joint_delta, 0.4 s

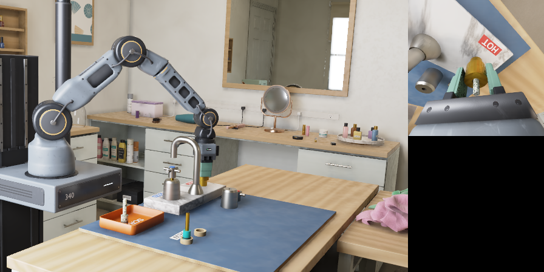R joints -49 40 93 0 46 2, 386 377 91, 0 0 -100, -73 68 0, 39. Torso joints 524. Base. Camera 1169 -1075 470, -47 87 -15, 87 48 5

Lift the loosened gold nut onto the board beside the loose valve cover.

R500498499501503499490 B500500500
